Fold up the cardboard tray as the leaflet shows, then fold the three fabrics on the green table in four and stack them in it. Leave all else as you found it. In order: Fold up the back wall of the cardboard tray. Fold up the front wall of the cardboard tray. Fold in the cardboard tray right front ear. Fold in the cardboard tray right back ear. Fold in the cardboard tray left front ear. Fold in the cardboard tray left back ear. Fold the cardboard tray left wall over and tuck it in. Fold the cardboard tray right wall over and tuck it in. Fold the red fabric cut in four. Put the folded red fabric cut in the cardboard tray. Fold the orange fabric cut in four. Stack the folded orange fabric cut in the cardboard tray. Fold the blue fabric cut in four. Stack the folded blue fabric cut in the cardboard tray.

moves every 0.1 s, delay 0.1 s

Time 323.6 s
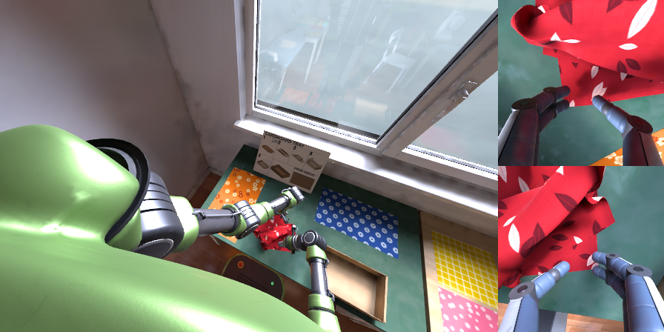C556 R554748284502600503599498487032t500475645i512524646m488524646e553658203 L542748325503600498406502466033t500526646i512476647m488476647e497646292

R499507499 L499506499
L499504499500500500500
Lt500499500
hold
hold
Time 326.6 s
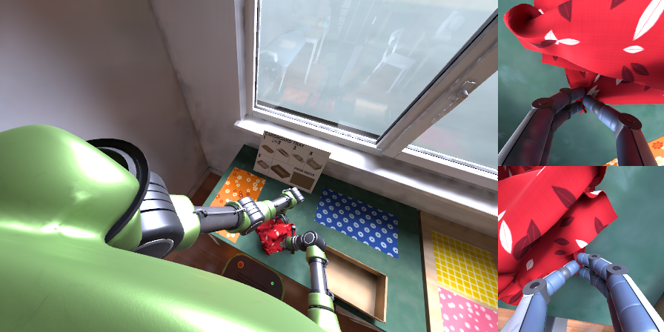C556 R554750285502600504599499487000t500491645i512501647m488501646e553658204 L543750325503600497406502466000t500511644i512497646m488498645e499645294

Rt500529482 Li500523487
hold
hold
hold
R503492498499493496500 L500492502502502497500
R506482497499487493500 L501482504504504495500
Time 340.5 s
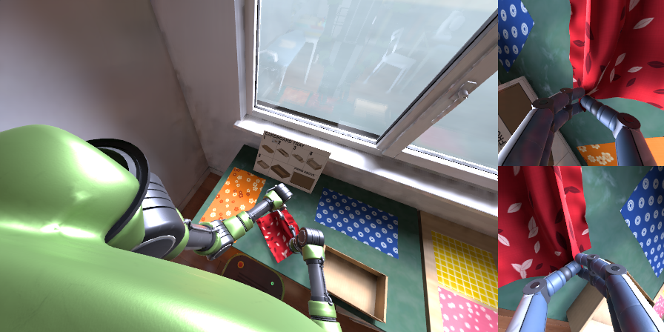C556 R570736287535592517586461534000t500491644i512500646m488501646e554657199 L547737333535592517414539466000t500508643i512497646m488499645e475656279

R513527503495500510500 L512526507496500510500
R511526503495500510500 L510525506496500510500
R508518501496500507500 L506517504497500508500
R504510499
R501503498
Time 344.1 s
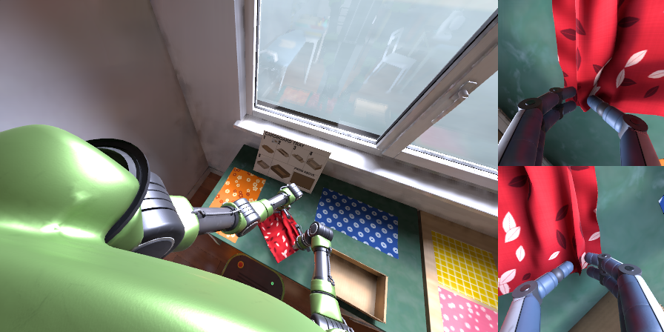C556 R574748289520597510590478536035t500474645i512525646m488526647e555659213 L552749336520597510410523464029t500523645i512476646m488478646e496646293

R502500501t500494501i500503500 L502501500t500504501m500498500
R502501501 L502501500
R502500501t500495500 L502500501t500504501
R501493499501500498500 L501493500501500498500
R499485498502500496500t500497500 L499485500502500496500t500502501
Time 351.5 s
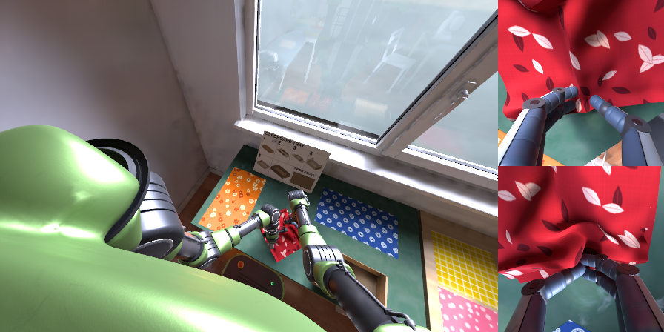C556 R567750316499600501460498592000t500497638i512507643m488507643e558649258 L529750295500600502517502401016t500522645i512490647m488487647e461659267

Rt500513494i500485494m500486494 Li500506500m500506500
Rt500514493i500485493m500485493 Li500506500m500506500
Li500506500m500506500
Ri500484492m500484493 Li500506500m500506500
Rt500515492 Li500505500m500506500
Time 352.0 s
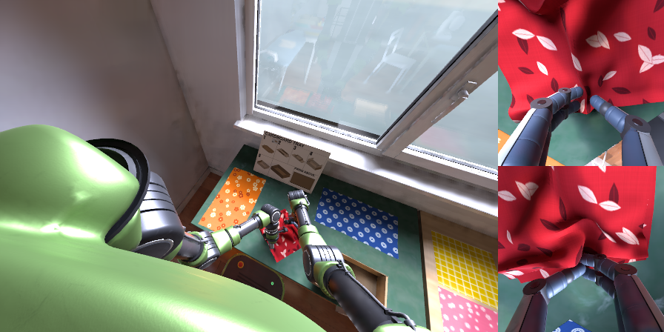C556 R567750316499600501460499592000t500498639i512507644m488507643e558649258 L529750295500600502517502401010t500522645i512496647m488494647e461659267

Li500502499m500503499
L498504498t500489497i500509496m500508496
Ri500483492m500483492 Lt500477491i500517490m500516491
Lt500471485i500522486m500521487
Lt500474487i500522487
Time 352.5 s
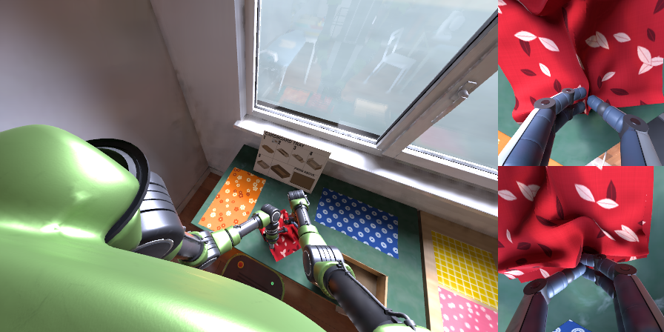C556 R567750316499600501460498592000t500498639i512506644m488507644e558649258 L529750295500600502517502401000t500517644i512500645m488501645e461659268

Rt500516491 Lm500518489
hold
Ri500483491
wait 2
R500495500501500500500 L498497498
R500490500 L498492498501500501500
R500485499502500501500 L498487498
R500483499m500482491 L498484498502500500500
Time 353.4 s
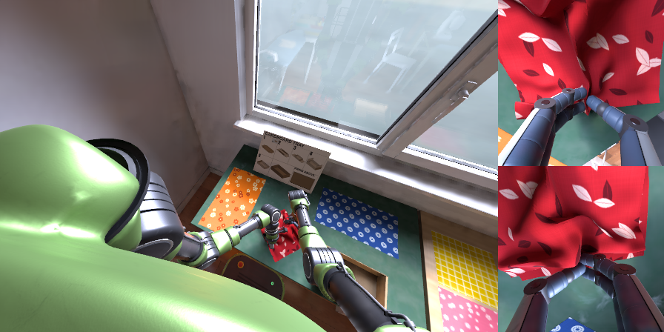C556 R567748316499600502460498592000t500498640i512506644m488507644e558650255 L529748295499600503517503401000t500517643i512500645m488501644e460659266

R500487499 L499488498
L499493498501500500500
hold
hold
hold
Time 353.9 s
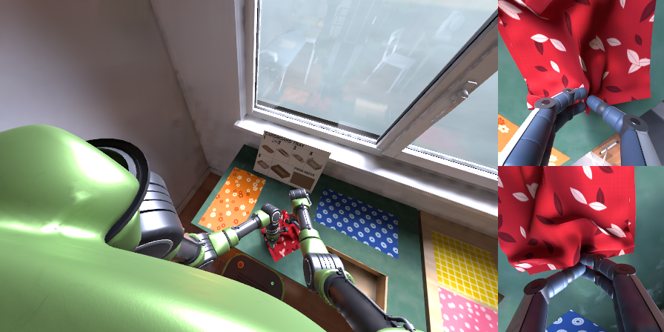C556 R567745316498600503460497592000t500498640i512506644m488507644e558652252 L529745295500600504517504402000t500517643i512500645m488501644e458659266

R501490500503500501500 L500491499502500502500
R501481499506500503500 L500482498505500505500
R501475498509500505500 L501476498508501506500
R500474497510501505500 L500474498509501506500
R501474497510501505500 L500475499510501505500
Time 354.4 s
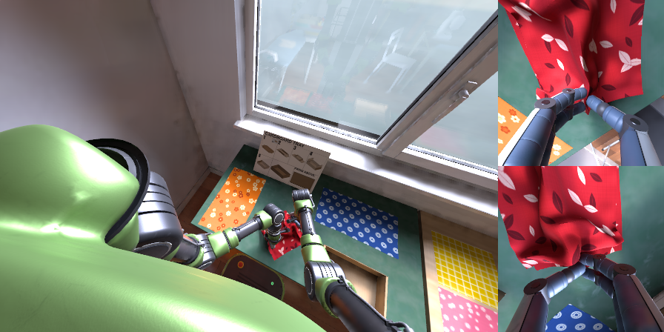C556 R567737316493599512461486591000t500497640i512506644m488507644e558655243 L529737295493599512516513402000t500517643i512501645m488501644e457659265

R501475497510502505500 L500476500509502505500
R501476497509502505500 L499477500510502505500
R502477497509503505500 L499478500509503506500
R501478497510503505500i500483491 L499478500510503505500
R502478496510504505500 L499478502509504505500
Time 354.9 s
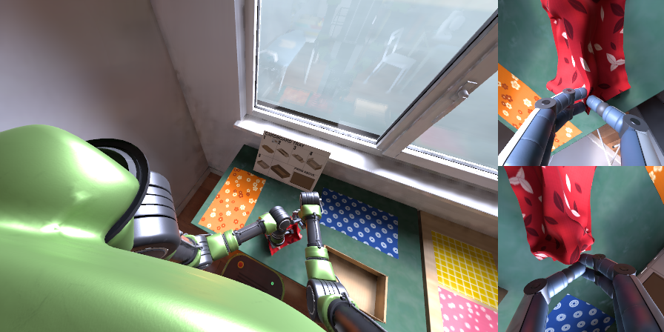C556 R567728315488596525465473590000t500497640i512506644m488507644e558657232 L529729295487596525512526404000t500517643i512501645m488501644e455659264

R503479496509505504500 L499479504509505504500
R503480496508506504500 L499481505508507504500
R504482497508508504500t500517490 L499482507508508504500
R504483497508509503500 L499482508508508504500
R504483497508509503500 L499482509508509503500
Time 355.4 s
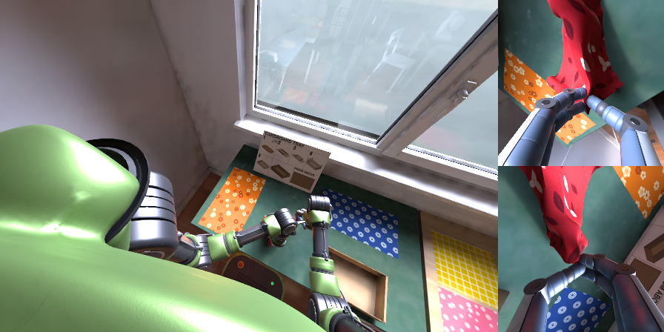C556 R569720314485591538476460588000t500497640i512506644m488507644e558659224 L529720298485591538501538408000t500516643i512501645m488501644e455659265

R504483497507508502500 L499484508507508503500
R503488497505506502500 L499489506505506502500
L499494502
hold
hold
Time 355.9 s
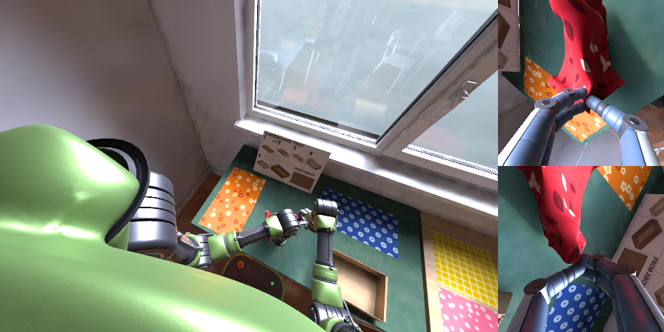C556 R570716314486588545484453587000t500497640i512506644m488506644e557659220 L529716301486588545493544411000t500516643i512501646m488501644e456659265

hold
hold
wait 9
R503498502501506500500 L500498511501507500500
R507497504501512500500 L501497522501513500500
R509496506502517500500 L503496531502518500500
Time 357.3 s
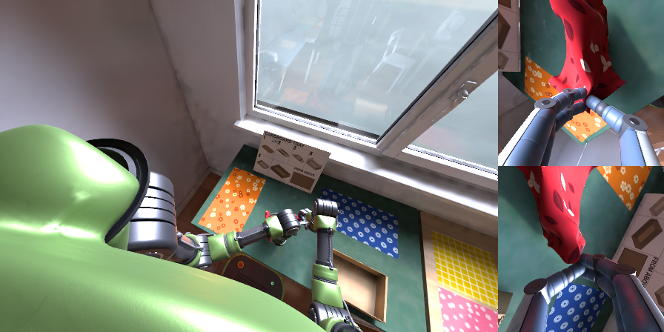C556 R570716314487588545486453587000t500497640i512506644m488506644e557659220 L529716303488588546490545411000t500515643i512501646m488501644e456659265

R509496506502519500500 L504496533502519501500
R508495506502520500500 L505496534502519501500
R508495506502520500500 L506495535502519501500
R507495506502520500500 L507495535502520500500
R507495506502519500500 L507496535502520500500
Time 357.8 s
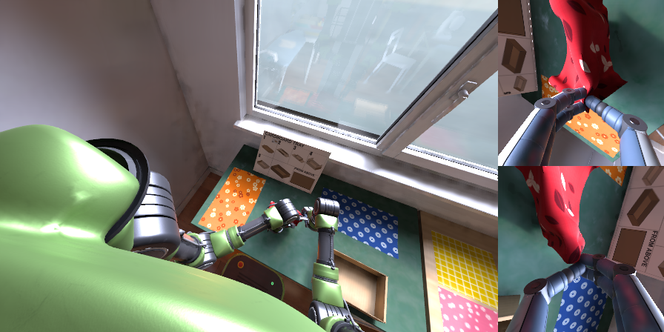C556 R575714317502587549513451586000t500497640i512506644m488506644e557659220 L532714319502587549464547419000t500515643i512500646m488501644e460659267

R505495506502519500500 L508496534502520500500
R505495506502519500500 L509496534502519500500
R504495506502519499500 L510495534502519500500
R503495507502520499500 L511495535503520500500
R502495507502520499500 L511495535503520499500
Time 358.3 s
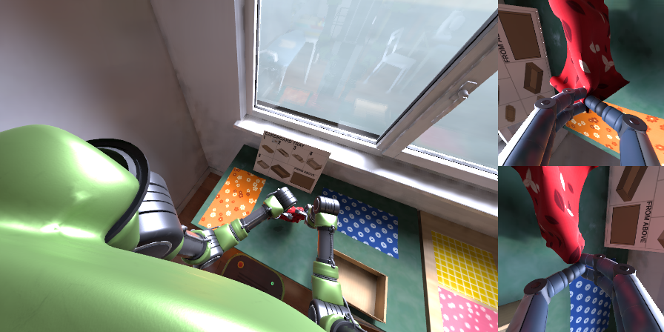C556 R577712320516586549535449578000t500498640i512506644m488506644e557659222 L536713333516586549444548433000t500515643i512500646m488501644e465658270

R501496507502519499500 L511495533502519499500
R500497504501513500500 L508496523502513500500
L504497512501507500500
L501499504
hold
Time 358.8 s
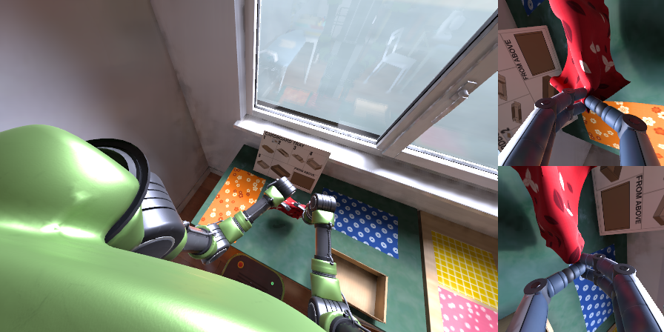C556 R578711321525585547548448570000t500498640i512506644m488505644e557659223 L540712342525585547433550444000t500515643i512500646m488501644e468658273

hold
hold
hold
B500495500
B500487500
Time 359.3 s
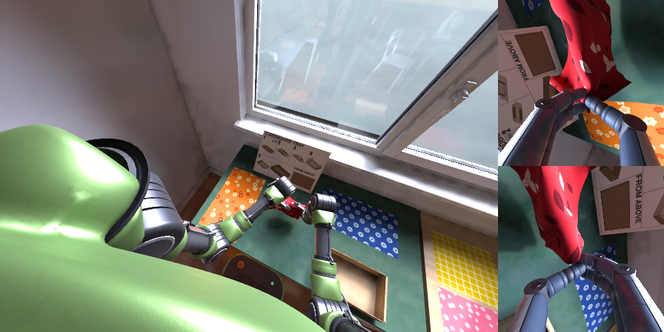C556 R578711322525585547548448570000t500498640i512506644m488505644e558659223 L540712342525585547433550445000t500515643i512500646m488501644e469658273

B499477500
R504500497 B499468500
B498459501
B498451501
B498444501
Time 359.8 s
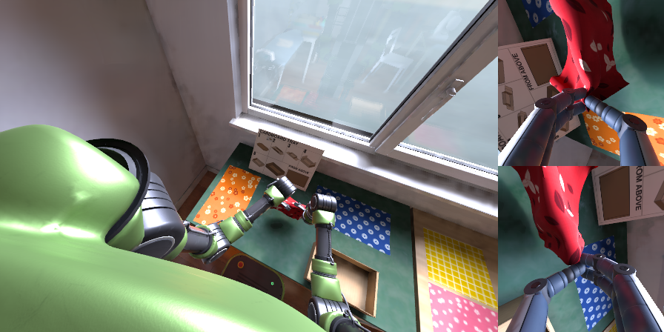C556 R579711321525585547548448570000t500498640i512506644m488505644e561659221 L540712341525585547433550445000t500515643i512500646m488501644e472658272

B498439500
B498435501
B497433501
B497432501
B497432500
